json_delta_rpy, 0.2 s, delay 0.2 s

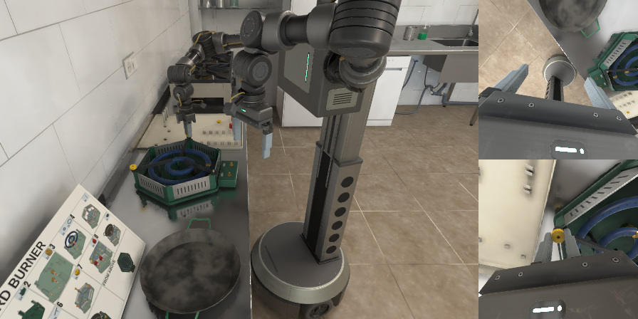R 526 -295 123, 0 0 -100, -25 97 0, 24. L 418 323 384, 0 0 -100, 38 -93 0, 110. Base. Camera 643 986 790, -23 -81 -54, -96 28 -1

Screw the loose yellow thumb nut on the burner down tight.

{"right": {"grip": 0.31}}
